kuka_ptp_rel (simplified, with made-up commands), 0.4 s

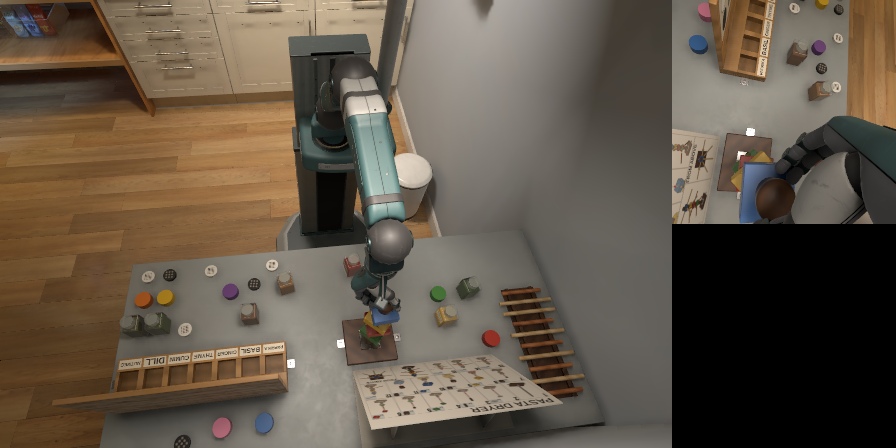R joints -2 32 70 77 127, 659 42 350, 35 49 -80, -45 -66 -60, 48, tips 15 15 124, 22 79 125, 4 78 125. Torso joints 696. Base. Camera 896 -115 1115, -50 9 -86, 11 99 3

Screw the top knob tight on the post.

PTP_REL {A1 1.37, A2 6.55, A3 -10.91, A4 4.58, A5 -49.43}
